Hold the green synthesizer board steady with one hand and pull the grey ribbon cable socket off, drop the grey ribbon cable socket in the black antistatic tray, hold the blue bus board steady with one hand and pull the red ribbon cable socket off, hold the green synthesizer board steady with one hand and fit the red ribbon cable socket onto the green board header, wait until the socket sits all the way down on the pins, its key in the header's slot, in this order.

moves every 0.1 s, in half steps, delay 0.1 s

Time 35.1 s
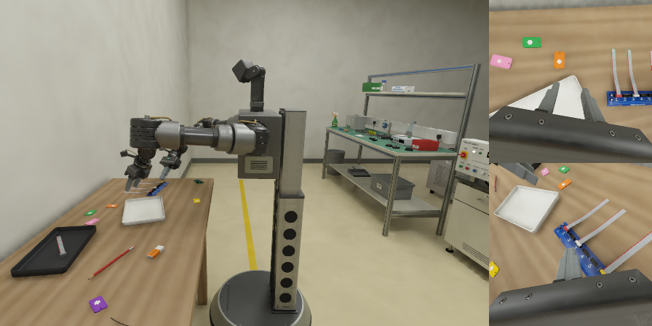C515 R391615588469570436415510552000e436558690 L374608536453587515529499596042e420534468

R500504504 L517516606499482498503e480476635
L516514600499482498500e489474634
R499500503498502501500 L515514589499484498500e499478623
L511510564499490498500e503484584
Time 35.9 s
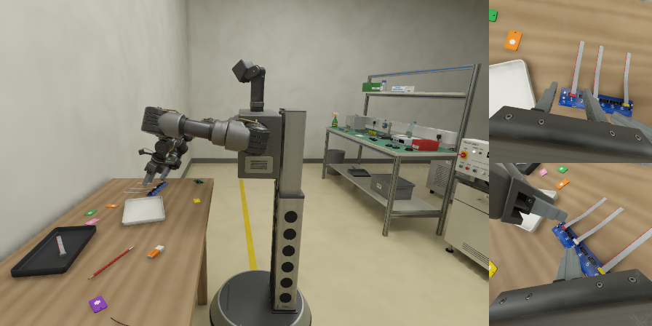C515 R391616589468569435416510553000e437558691 L379614567453588505511500599049e416530507

hold
R497506490498500501500 L500502500
R494512480495498503500 L499504503501500497490
R488524464488498507500 L500506504501500493500
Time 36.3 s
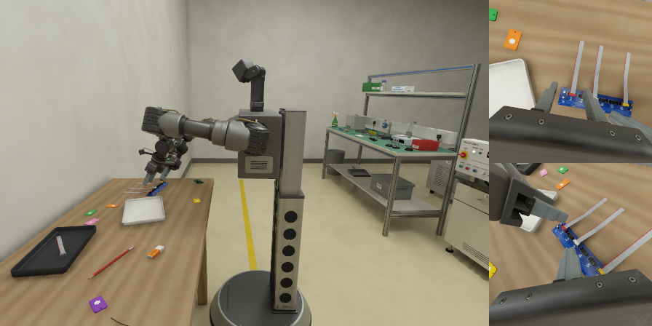C515 R390617588468568435415510552000e437559690 L379614567453588505511500599049e416530508

R485532454482498509500 L501508506499500489476
R488538459484498508500 L503514510498500488500
R491538475489498506500 L504518512498498483494
R497534490 L506518511498498483500
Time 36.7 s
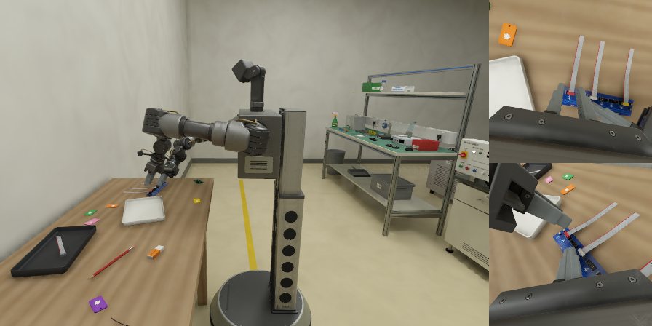C515 R388623580466560428414511550000e437568687 L379616568460592504511500599023e416531509

R500530496 L506516511499498485500
R502526499 L504518507499500489500
R503532501 L500522504
R503534501503500496500 L496522502
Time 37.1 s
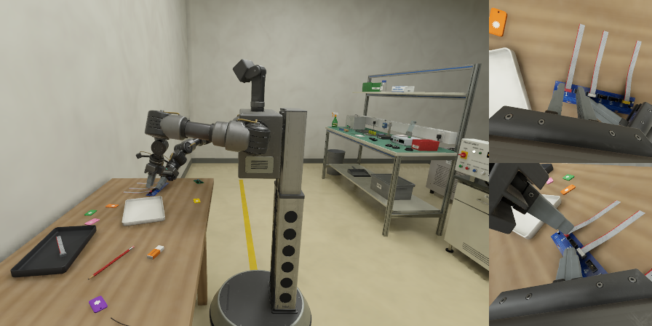C515 R387625579464557426414510550000e438572686 L381619570469595503510500600023e416534513

L496516502
L496508500
hold
hold
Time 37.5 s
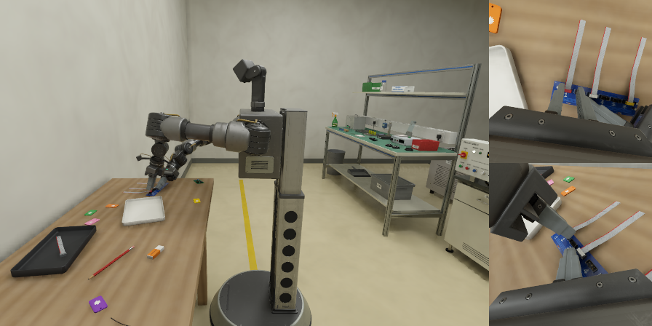C515 R387625579464556425414510550000e438573687 L381622571469595503510500600023e416536514

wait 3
L493504499
hold
L493504499
hold
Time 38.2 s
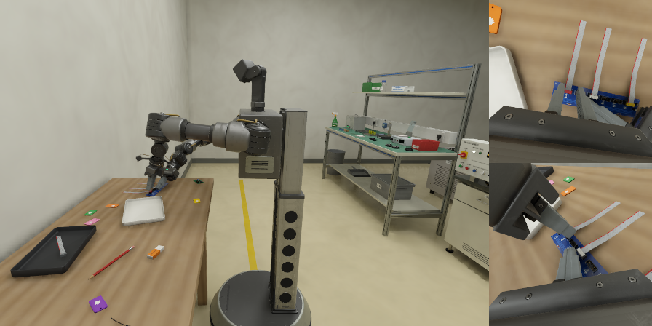C515 R387625579464556425414510550000e438573687 L380622570469595503510500600023e416536514

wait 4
L495508498
L494512497
L495514494
L495514494501500497500
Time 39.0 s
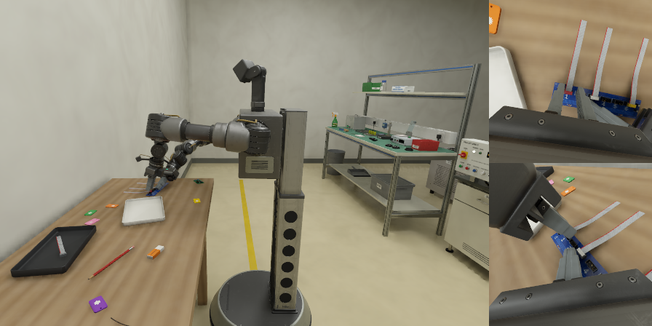C515 R387625579464556425414510550000e438573687 L380623570469595503510500600023e416537513

hold
hold
hold
L496502500500500500496
hold
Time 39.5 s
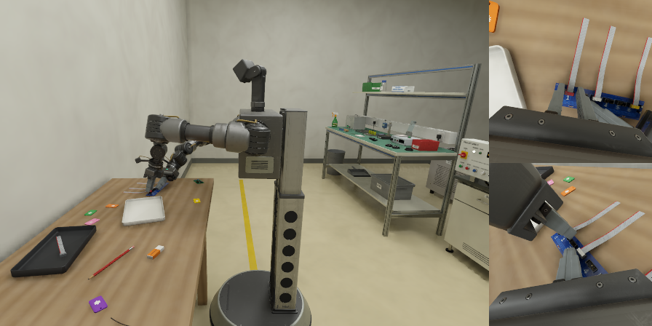C515 R387625579464556425414510550000e438573687 L380624569470595503510500600023e416538513

hold
hold
L496506500
L496510500
L496512500
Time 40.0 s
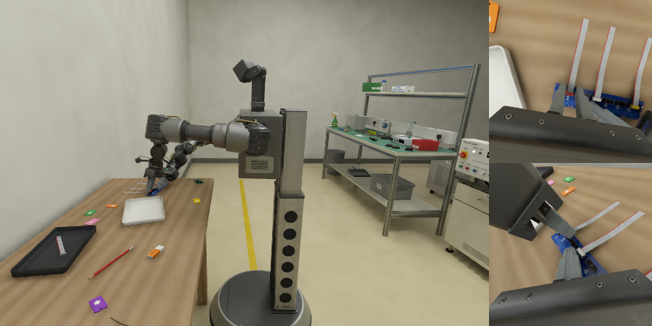C515 R387625579464556425414510550000e438573687 L380624570469595503510500600019e416538513

hold
hold
L497508499499500498481
hold
hold
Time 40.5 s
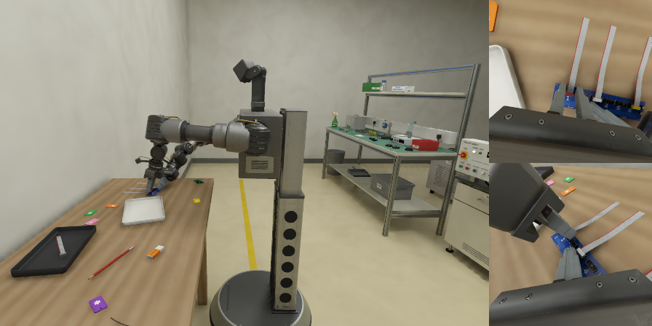C515 R387625579464556425414510550000e438573687 L380625570469595503510500600019e416538513

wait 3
L496504500
L496500500
L496494500
L496488500
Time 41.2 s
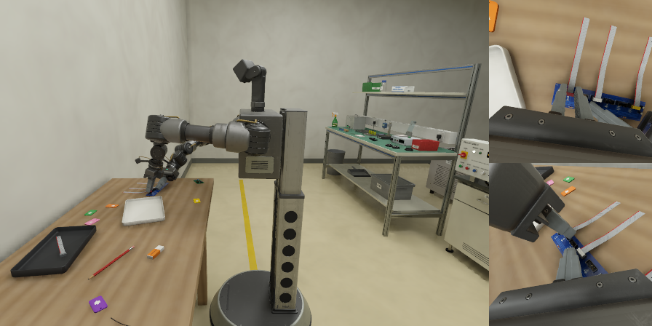C515 R387625579464556425414510550000e438573687 L380625570470595503510500600016e416538513

L496480500
L497472499
R503530501 L497460499
R503522501 L498446496e505452493
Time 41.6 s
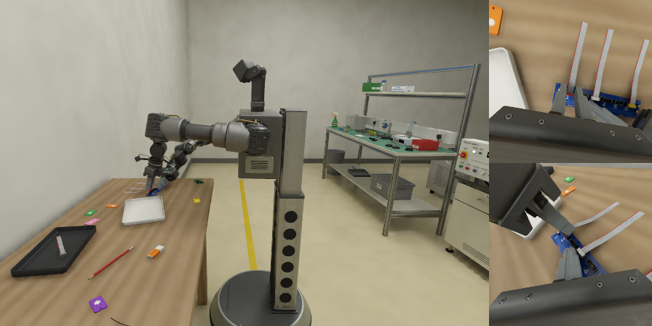C515 R387625579464556425414510550000e438573687 L380621570470595503510500600016e416536513

R503510501 L506422486e510422485
R503494501 L521408471500500500500e517398468
R502478499 L534414457498496501500e520402460
R502464495502498499500 L537432451498488501500e523412467
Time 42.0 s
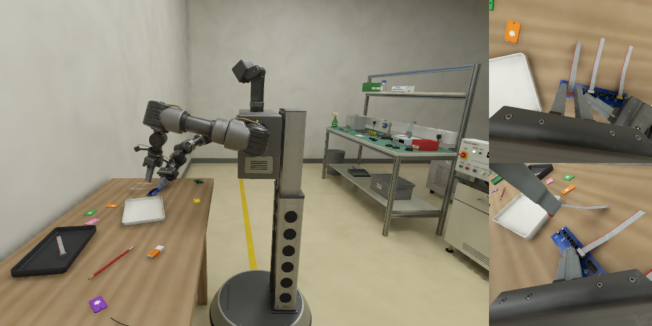C515 R387625579465558426414511550000e438572686 L381607567469595503510500600016e418522509

R503464489500488504514 L535456455496476502500e521434484
R505474479499476507508 L527476461496466505500e522446507
R504482469498466510510 L524488465496462505500e519456519
R504486464498462513500 L523494466496460505500e522458525
